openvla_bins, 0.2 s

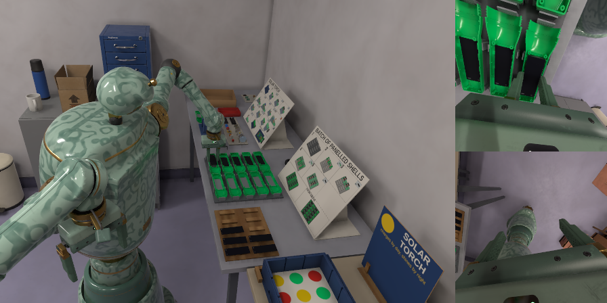R -278 230 719, -4 86 51, -64 37 -67, 110. L -71 34 1604, -6 85 52, -98 5 -19, 31. Base. Camera 895, 6 -86 -51

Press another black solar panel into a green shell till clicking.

128 128 128 128 128 128 255 128 128 128 128 128 128 58 128 128 128
